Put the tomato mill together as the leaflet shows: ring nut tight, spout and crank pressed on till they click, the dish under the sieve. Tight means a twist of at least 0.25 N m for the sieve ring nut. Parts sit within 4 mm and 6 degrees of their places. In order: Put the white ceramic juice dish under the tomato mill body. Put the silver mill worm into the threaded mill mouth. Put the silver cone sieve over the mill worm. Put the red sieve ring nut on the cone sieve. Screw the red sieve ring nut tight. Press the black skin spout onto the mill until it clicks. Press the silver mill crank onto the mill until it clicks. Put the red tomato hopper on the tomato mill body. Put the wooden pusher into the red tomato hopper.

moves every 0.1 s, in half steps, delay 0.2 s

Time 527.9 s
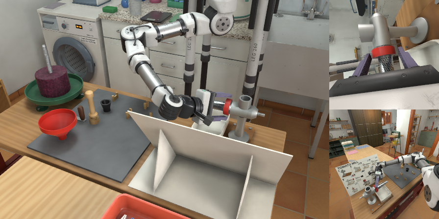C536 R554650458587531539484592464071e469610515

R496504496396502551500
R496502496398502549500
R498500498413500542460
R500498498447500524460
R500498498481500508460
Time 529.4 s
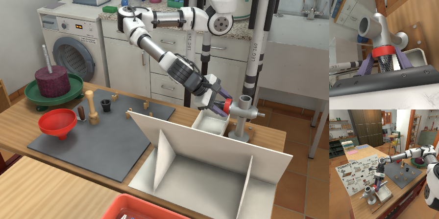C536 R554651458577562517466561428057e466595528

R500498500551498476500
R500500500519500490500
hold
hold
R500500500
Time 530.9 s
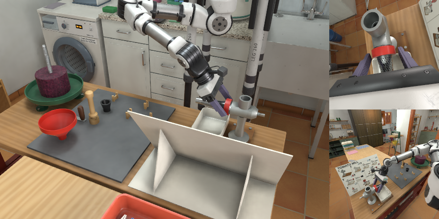C536 R554651457558579479458507410071e466585537

R500500500502500500460
R500502500500500500490
R500502500509500495490
R500502502542500481490
R502502504576500464500
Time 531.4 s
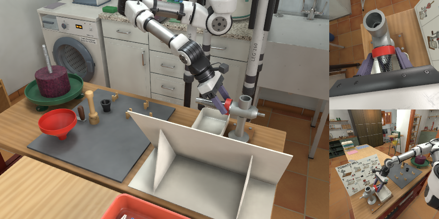C536 R554651457557579476457504410057e466582540

R504500504598500453500
R504498504604500449500
R502498504602500451500
R502496502587500460514
R500498502553498476500
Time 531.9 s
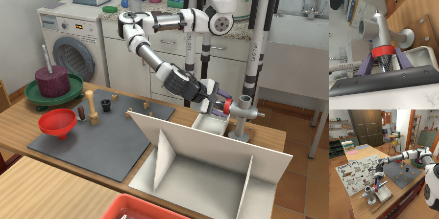C536 R554650458582551527473576441057e467599523

hold
R500500500
R500500500489500505500
R500504498457502521500
R500504498423502538500e482428554
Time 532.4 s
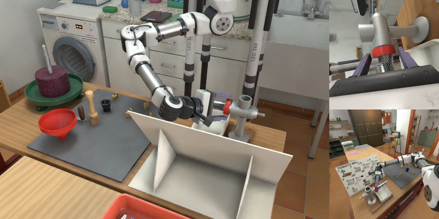C536 R554650458587527541486594468071e469609514

R500502498404500546500
R498502498411500542460
R498498498445500526460
R498500500479500510460
R500500498
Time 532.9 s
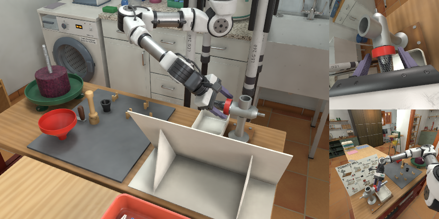C536 R554651458571570506462545419071e466594528

hold
hold
hold
R500500500500500500460
R500500502502500500490
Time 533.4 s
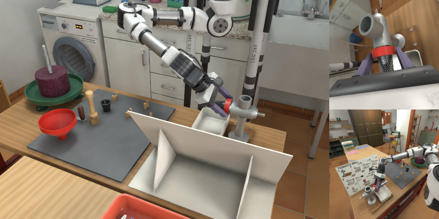C536 R554651457570571503461541417059e466592531

R500500502502500500490
R500500502500500500490
hold
hold
hold
hold
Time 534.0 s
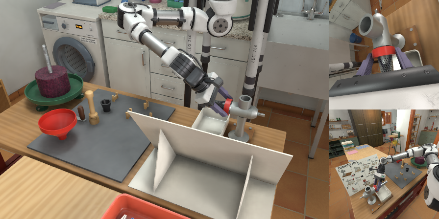C536 R554651457570571503461541417058e466592531

hold
R500506502511500495500
R500504502521500490500
R500504502528500487500
R500504502528500487500
R500504502527500489500
R500504502525500489500
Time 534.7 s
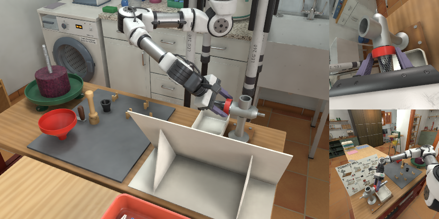C536 R554651457575565513465556425058e466595527

R500504502517500494500
hold
hold
R498504502510498497500
R498504502521498490500
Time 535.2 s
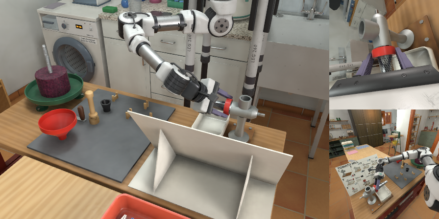C536 R554650458579557521469568433058e467599523

R500504502527498489500
R500504502525498489500
R500504502517500494500
hold
R498504500
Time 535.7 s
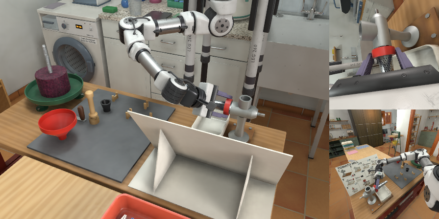C536 R554650458583547530475580445058e467603520

hold
hold
R500502500502500500500
R500502500500500500524
hold
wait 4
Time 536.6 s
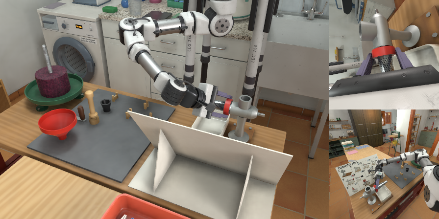C536 R554650458583546531475581446058e467603519

hold
hold
R488486485
R471472471
R457466471498498504500
R445472484497496510497e502460496
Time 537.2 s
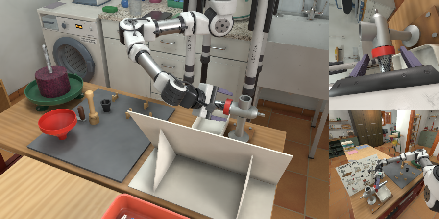C536 R553650457583546531475581446082e468603519

R426484510494492521500
R408494534491488529500
R394500548488484537500
R385506553487482541495
R383514553487480543500e502436557
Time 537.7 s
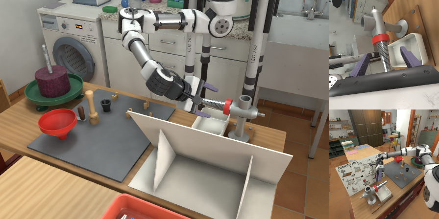C536 R537644456575558532468574441080e467593522

R383520553487480545500e506438553
R385524551487478545500e508444553
R385526551487478545496e510452555
R386528549487478547500e505476559
R386528549489478547500e503494563
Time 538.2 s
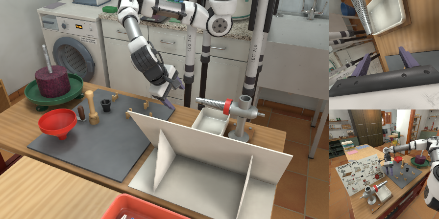C536 R507648469542584533455551427075e468577537

R386528547489476547500e505492559
R384526547491476547500e505498559
R384524547493476547500e505506561
R386526547495478548497e508504557
R386524547497478548500e510498551
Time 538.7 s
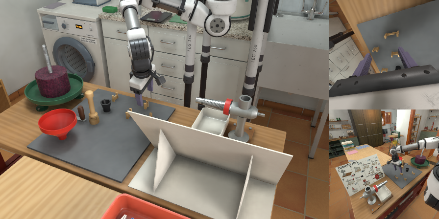C536 R477654482498596528456524413071e469574552

R388522548499478548500e506520555
R392522546499478548500e506524553
R399522543499480544500e509512541
R422516531500484534500e509500525
R449510520501490524500e504502515
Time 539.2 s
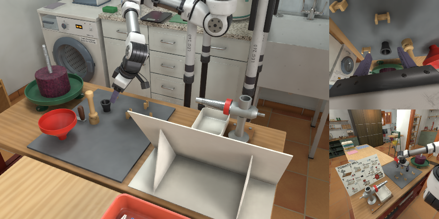C536 R448660495455587520468505405068e471577567

R475506509
R492504503
hold
hold
R500524498
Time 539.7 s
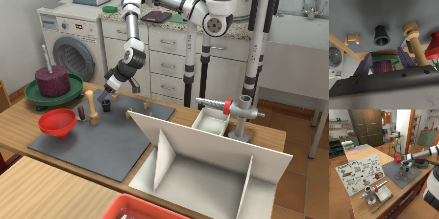C536 R436663500438577517475501403068e472577571

R500546498
R500552498
R500544500
R500526502
hold
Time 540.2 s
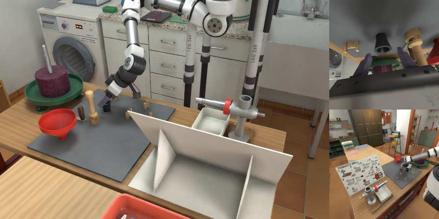C536 R436670499438577517475501403068e471582569

hold
R500500500500500500460
R500500500500500500460
R500500500500500500460
hold
R500500500500500500460
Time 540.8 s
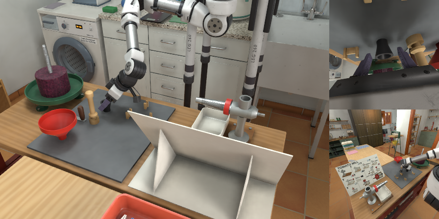C536 R436673499438577516475501403068e470584569

R500500500500500500460
R500500500500500500490
R500500500500500500490
R500500500500500500490
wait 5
R502480500
R506460499498500498500
R523454493495500487500
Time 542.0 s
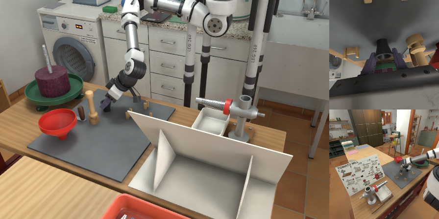C536 R436673499438577516475501403043e470584569

R544460487491502477500
R569460480486504466500e514488534
R586458473481504458500
R596462471479504451500
R600466469478504449500
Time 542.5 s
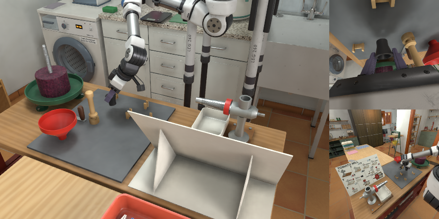C536 R444663497450586512474498404043e473578573

R602474467478504447500
R604480468478504445500
R607484466480504443500
R607486466480504443500
R607488466480506443500
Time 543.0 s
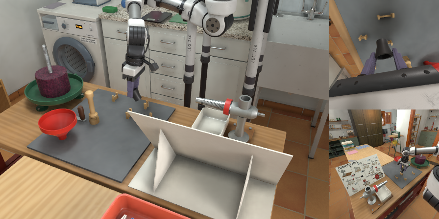C536 R470655489492600495468493406043e475583581

R606492468480506443500
R606496468482504444500
R604498468482504444500
R598500469484504446500
R588500472485504452500
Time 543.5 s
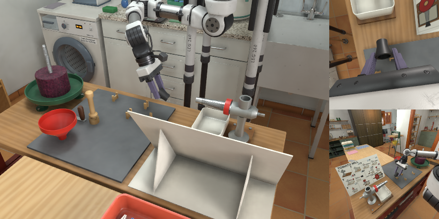C536 R497652481539589478461494408043e474600584

R567500479488502464500
R544500487493502475500
R523500493
R510502497499500494500
hold
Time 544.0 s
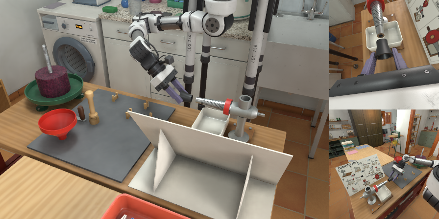C536 R517652474568566467457499410043e476619583

hold
hold
R500500498
R504500496
R509498495
R511498493
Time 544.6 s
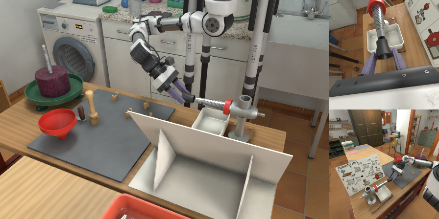C536 R519652474569564467457500410043e476621583

R511500493
R511500495
R511500495
R511500495
R511500495
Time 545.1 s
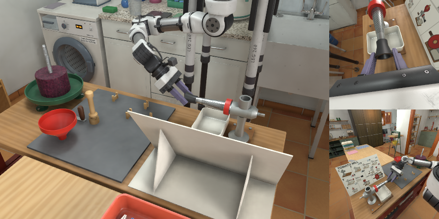C536 R521652472569564467457500410043e475620581

R511500495
R511500495
R509500495
R506500497
hold
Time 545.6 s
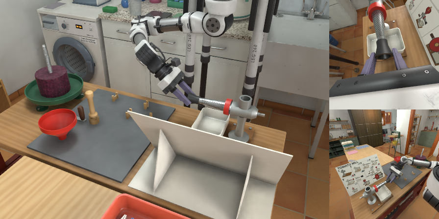C536 R524652471569564467457500410043e474620580

hold
R500500500
R496500504
R494500503
hold
hold
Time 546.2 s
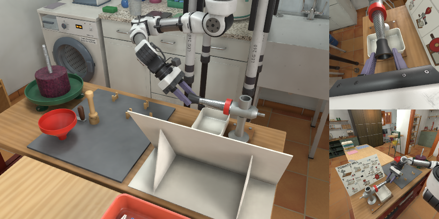C536 R524652471569564467457500410043e474620580

R498500500
R500500500500500500526
R500500500
hold
hold
hold
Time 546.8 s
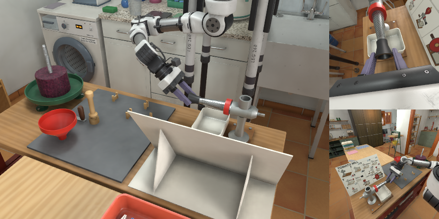C536 R524652471569564467457500410044e474620580

hold
hold
hold
R483482508
R462464516500500500497
R431452520504504502500
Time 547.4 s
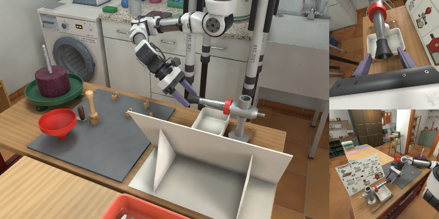C536 R524652471570564467457500410069e474620580

R405452521508510505500
R381454521509514507497
R369458519509516509494
R365462521509516511500
R363468521509518511496
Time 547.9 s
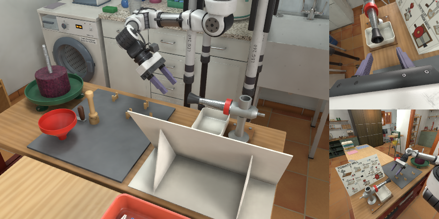C536 R501640476564568465450503413060e475613585

R361476522509518511500
R359482522509520511497e493462491
R357490522507520513500e493462487
R357498522505520513497
R357508522505520513500
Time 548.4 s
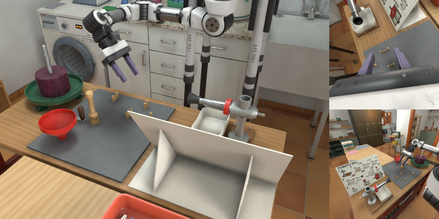C536 R465633482551576461436504423053e475603585

R357520520505520513500
R363542517507520511500
R370564511507522509500
R381584503507522509500
R392600498509522507500
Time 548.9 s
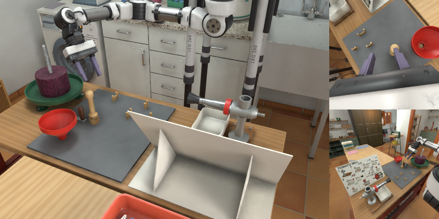C536 R429638488537582457424500435050e471599577

R405606489508524505500
R417604485508524505500
R439584485506518505500
R461558488504512504500
R481532492
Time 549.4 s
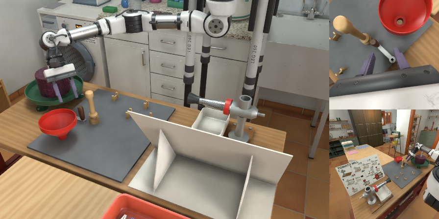C536 R404662486526586456413501451050e466608561

R492514497
hold
hold
R500514504
R497530510
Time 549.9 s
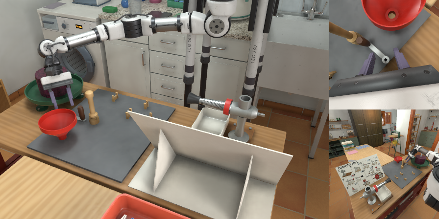C536 R400668485523587456411500454050e465611555

R496540516
R496540516
R496536514
R497528510
R497516506
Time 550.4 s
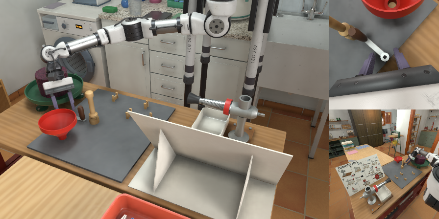C536 R399676488523587456411500454050e466614555

hold
hold
R500500500500502500460
R500500500500502500460
R500500500500500500460
R500500500500500500460
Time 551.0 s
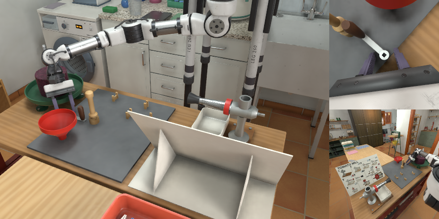C536 R399678489522587456411500455050e466616555

R500500500500500500472
hold
hold
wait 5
R497480490
R494460483
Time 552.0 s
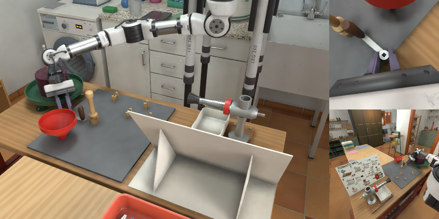C536 R399679489522587456411500455023e466616555

R490436485500498502500
R487420494502498504500
R484394502503500510500
R486380500506504515500
R500382482507512523500e505420543
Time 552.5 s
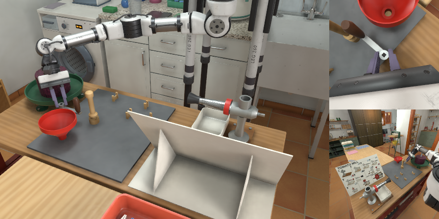C536 R397664487520588457411498454023e465610553

R521398454507518529500
R549426437506520533500
R573450428507518531500
R593468428505514527500
R606478433505510523500
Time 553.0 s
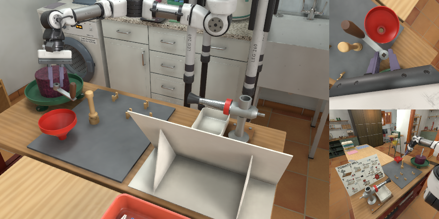C536 R400640479496592461409481464023e467591564

R617486443508506521500
R627490446508502517500
R630496452511500513500e506468481
R632500457511498511500e499484472
R631500460511496511500e490502463
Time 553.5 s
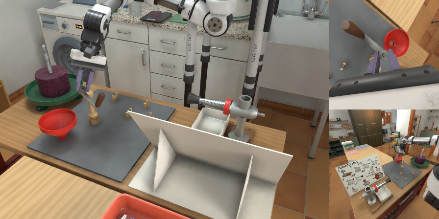C536 R431634462472591469413462469023e472574567

R633500463511496513500e490498449
R633502463509498511500e485510436
R633502463509498511500e491496418
R633502463509496513500e491506402
R633502465508496515500e499504387
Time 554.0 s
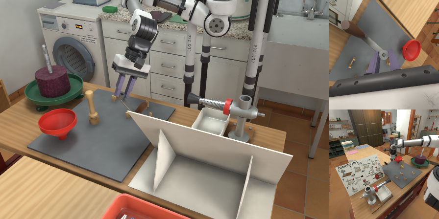C536 R465634451462589476418456464023e470573556

R633502465509498513500e512490375
R631502464506500515500e527474366
R633502465506500515500e542472358
R633500465506500515500e557478353
R633500465504500515500e571484355
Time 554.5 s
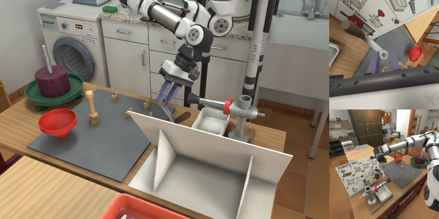C536 R499635442450585482425447459023e472571526

R635500467504500515500e584490359
R634500469504500515500
R636500469504500515500e617488376
R636502473504498515500
R637504477504498515500
